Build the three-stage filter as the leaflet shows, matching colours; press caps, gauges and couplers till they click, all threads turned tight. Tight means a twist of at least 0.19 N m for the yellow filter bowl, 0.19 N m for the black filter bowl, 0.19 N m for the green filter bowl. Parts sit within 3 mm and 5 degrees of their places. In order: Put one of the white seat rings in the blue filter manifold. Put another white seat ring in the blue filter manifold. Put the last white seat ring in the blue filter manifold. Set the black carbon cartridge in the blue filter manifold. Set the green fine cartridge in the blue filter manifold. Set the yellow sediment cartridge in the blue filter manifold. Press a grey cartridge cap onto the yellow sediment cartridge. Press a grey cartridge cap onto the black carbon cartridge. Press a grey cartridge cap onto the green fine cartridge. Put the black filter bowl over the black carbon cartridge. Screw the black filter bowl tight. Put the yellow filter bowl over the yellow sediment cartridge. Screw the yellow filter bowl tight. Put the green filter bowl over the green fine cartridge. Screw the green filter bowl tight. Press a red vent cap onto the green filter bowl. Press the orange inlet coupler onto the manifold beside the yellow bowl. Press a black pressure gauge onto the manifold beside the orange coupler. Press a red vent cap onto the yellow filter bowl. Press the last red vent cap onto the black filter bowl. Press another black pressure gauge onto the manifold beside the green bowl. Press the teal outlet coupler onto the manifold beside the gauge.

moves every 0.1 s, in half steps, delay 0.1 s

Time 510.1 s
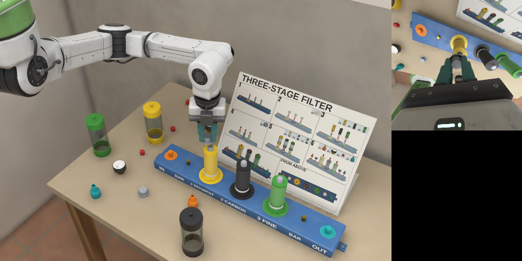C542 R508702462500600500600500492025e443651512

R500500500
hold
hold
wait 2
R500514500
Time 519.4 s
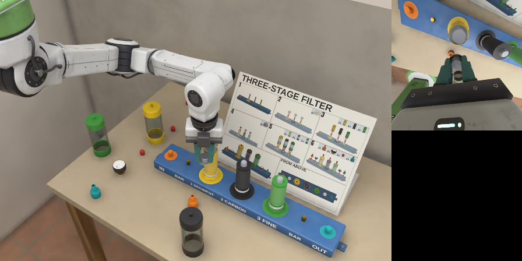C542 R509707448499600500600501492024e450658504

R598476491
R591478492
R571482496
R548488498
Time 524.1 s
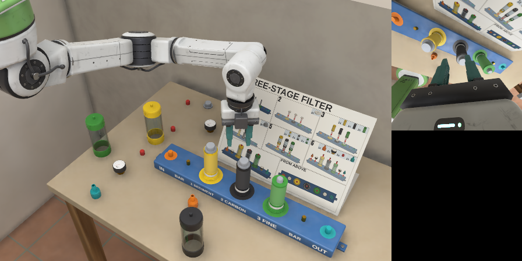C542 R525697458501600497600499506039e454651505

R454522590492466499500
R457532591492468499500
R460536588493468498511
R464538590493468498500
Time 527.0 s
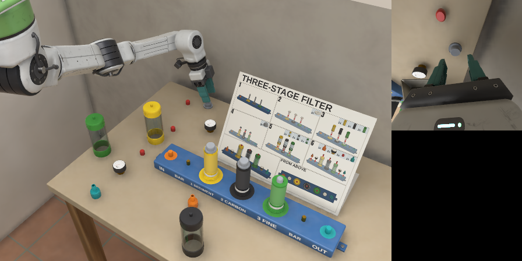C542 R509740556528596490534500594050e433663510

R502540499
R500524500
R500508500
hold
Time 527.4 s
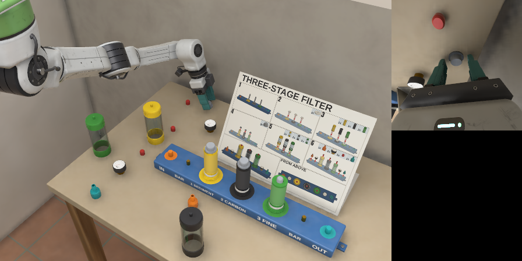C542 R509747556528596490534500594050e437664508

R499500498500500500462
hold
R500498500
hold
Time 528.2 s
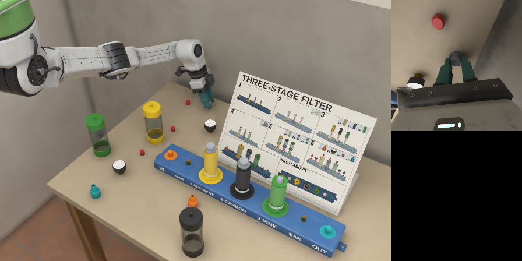C542 R510747556528596490534500594025e437664508

hold
hold
R499480496
R498458489
R496442471
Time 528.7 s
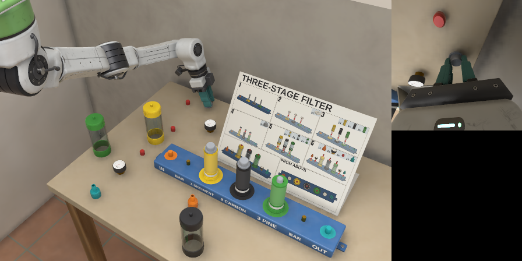C542 R509742555528596490533500594025e432664509

R495436451e428510515
R492436430e427512510
R489440414e432516504
R490448403
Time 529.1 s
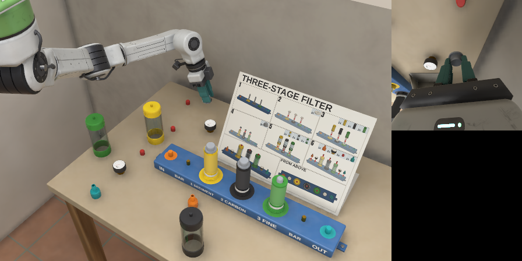C542 R508729542528596491533499594025e417668511

R489452399
R490458394
R489462393
R493466392e481514490
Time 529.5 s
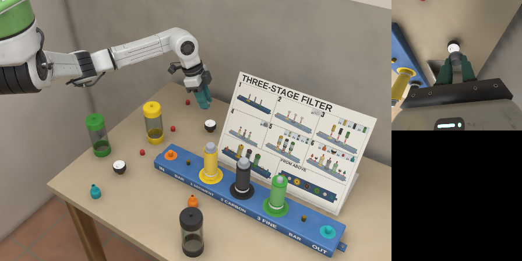C542 R506720520528596491533499594025e408672509

R497466394e492510494
R505466393e508508493
R512466392e520508493
R519464394
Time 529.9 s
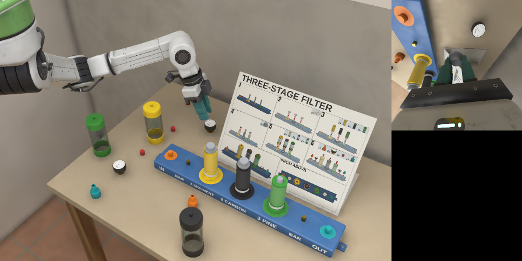C542 R506713497528596490533500594025e409674507

R527464397
R535462400
R544464404
R552464407
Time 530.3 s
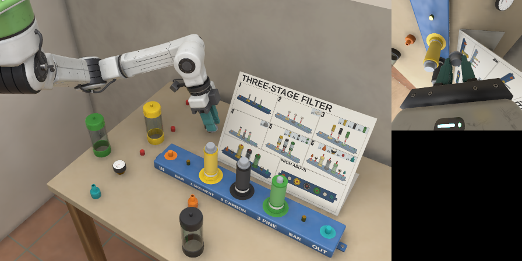C542 R513705476528596490533500594025e422674506

R557464410
R563464414e596472483
R570466418e598466478
R573468423
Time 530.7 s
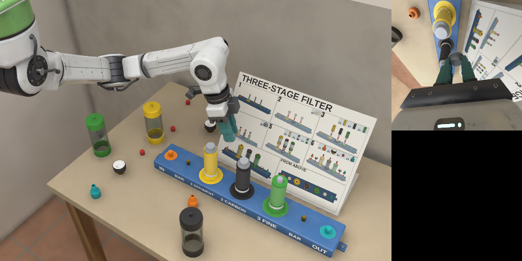C542 R527698457527596490534500594025e443668502

R576470423
R578474425
R579482423
R576498426
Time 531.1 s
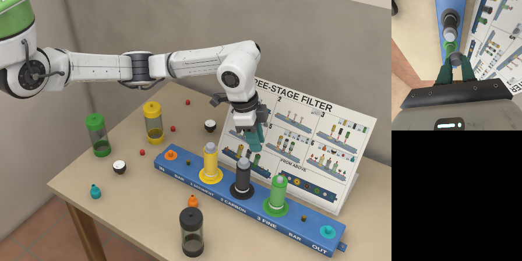C542 R543693441527596490534500594025e462661492

R570520428e564482442
R552534450
R526542475
R508534493
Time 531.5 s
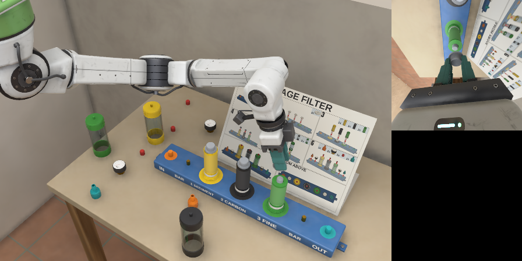C542 R554699430527596490534500594025e472660482

R502518499
hold
hold
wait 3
R500512500
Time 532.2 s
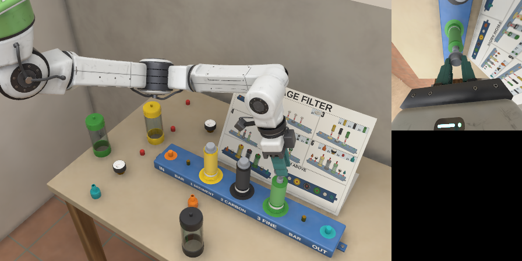C542 R555701430528596490534500594025e471661482

R500526500
R500532500
R500528500
R500522500
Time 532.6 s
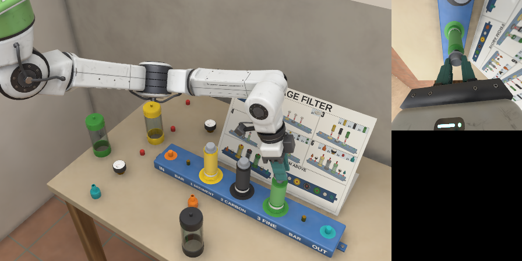C542 R555707430528596490534500594025e470664481

R500518500
R500520500
R500520500
R500524500
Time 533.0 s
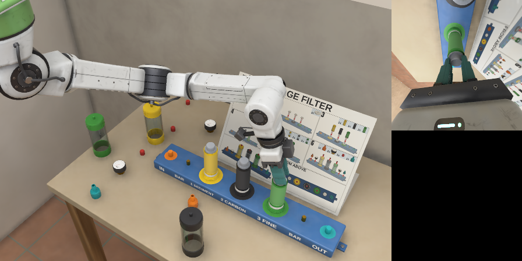C542 R555710430528595490534500594025e469665480

R500532500
R500534500
hold
hold
R498522501
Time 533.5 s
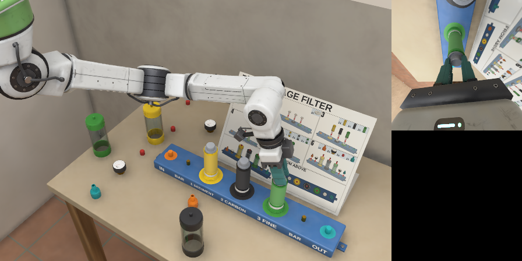C542 R555710430529595489534500594025e469666480

R498514501
R500504500
R500496500
hold
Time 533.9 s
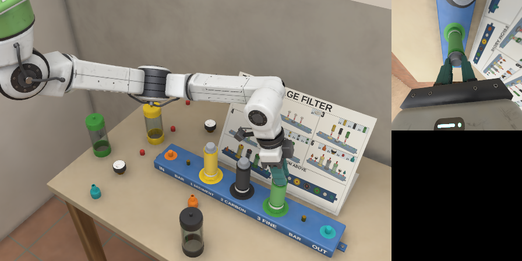C542 R555710430528595490534500594025e469666480

hold
R500494500500500500515
hold
hold
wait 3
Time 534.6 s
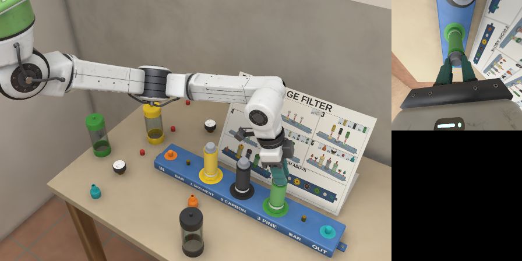C542 R555709430528595490534500594034e469665480

hold
hold
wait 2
R500482500e505486506
R496466498501498502540
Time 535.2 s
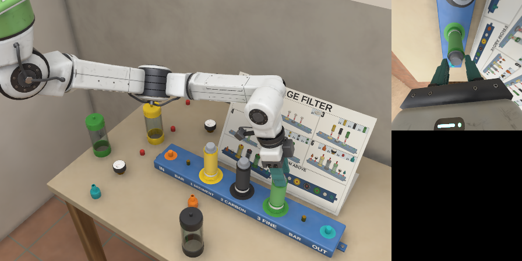C542 R555709430528595490534500594040e470664481

R479458491503496503540
R459462483501496504540
R433478471502492509540
R412496463503488513540
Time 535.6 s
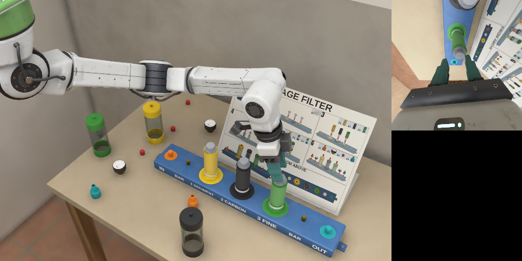C542 R549701427526596491531500595048e470663482

R404506456505488515500
R402508458505488515500e489518496
R401512456502488514500e497496508
R402510458502488514500e506474516
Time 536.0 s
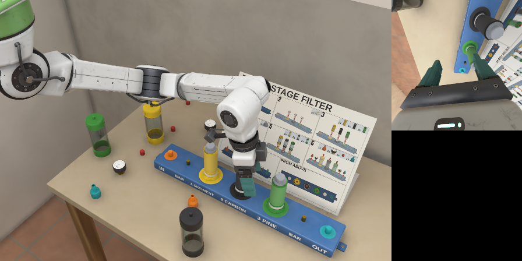C542 R528702418517598496522500597084e467666482

R402510458503488516500e516460515
R401510456503488516500e521460509
R402512458502488514500e521466500
R408510461502490514500e519476494
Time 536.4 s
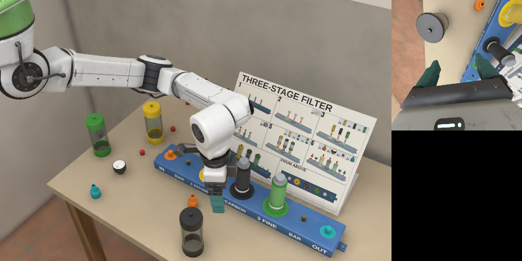C542 R508704409508600499514500599084e471658484

R428506469501492513500e518480493
R451504477499494508500e515480495
R477502488e510484499
R490500495
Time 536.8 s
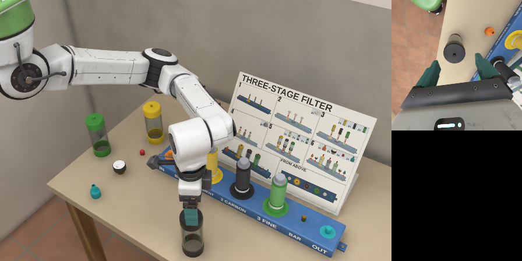C542 R494706404501600500508500600084e474654483

R499500498
hold
hold
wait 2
R500516500
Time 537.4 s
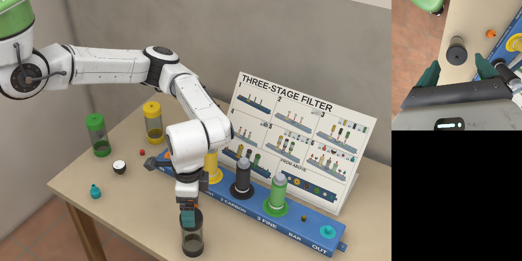C542 R494706403500600500508500600084e474654483

R500536500
R500554500
R500562500
R500558500e487522498
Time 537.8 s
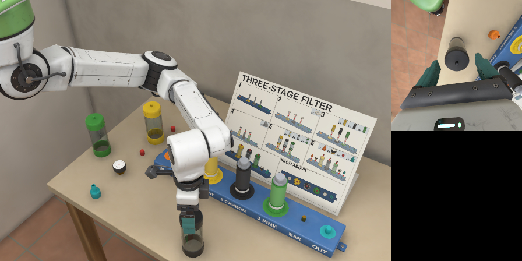C542 R494716403500600500508500600084e471660483

R500546500
R500524500
hold
R500500500
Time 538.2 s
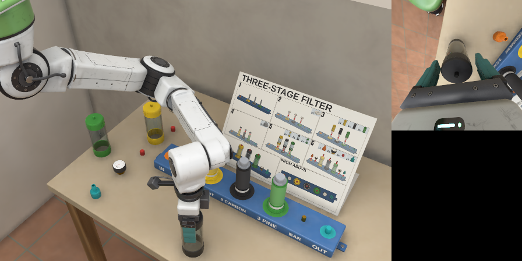C542 R494722404500600500508500600084e470662483

R500500500500500500471
hold
hold
hold
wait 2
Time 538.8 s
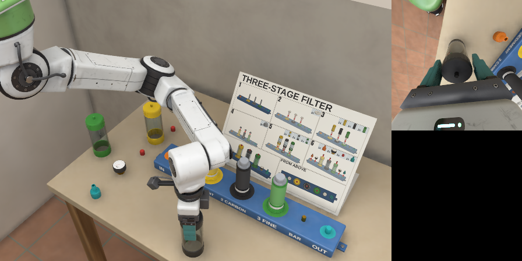C542 R494722404500600500508500600062e470662483

hold
hold
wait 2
R500480500500498500500
R500458503500496500500
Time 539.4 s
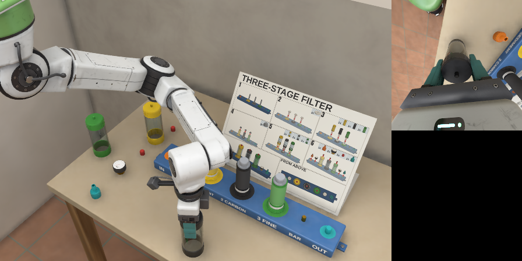C542 R494721404500600500508500600059e470661483

R499432514500490500500
R495416528500478500500e501466526
R493412546500464500500e490460540
R490420565500450500500e480444557
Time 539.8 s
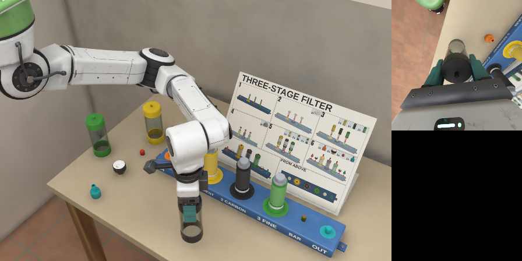C542 R493705409501600500492500600059e470655488

R487434580500438503500e468432573
R487446588500430503500e452438576
R491458587500428500500e440464568
R498464584500426500500e441464560
